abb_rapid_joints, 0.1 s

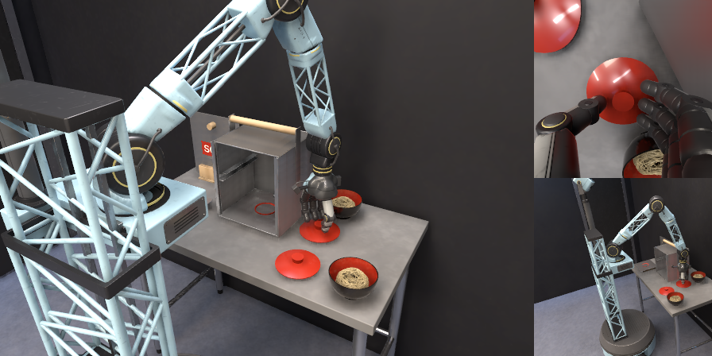R joints 28 47 5 115 -11 19 -65, 583 -238 790, -1 0 -100, 64 77 0, 48, tips 0 -37 176, 30 34 178, 0 34 178, -30 35 178. Torso joints 542. Base. Camera -493 -704 1561, 75 47 -46, 52 -86 -2
MoveAbsJ [28.2,47.0,4.5,115.2,-10.6,18.7,-65.4], vmax, fine, tool0;
g_MoveTo 48.0;
Set_thumb [0.0,-37.1,176.2];
Set_index [30.3,34.0,178.0];
Set_middle [0.0,34.2,178.1];
Set_ring [-30.3,34.7,178.2];
Set_torso [542.5];
Set_base [0.0,0.0,0.0];

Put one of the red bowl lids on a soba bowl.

MoveAbsJ [28.1,47.5,4.4,115.1,-10.7,18.1,-65.3], vmax, fine, tool0;
g_MoveTo 38.1;
Set_thumb [0.0,-31.0,176.2];
Set_index [30.3,29.0,178.0];
Set_middle [0.0,29.2,178.1];
Set_ring [-30.3,29.7,178.2];
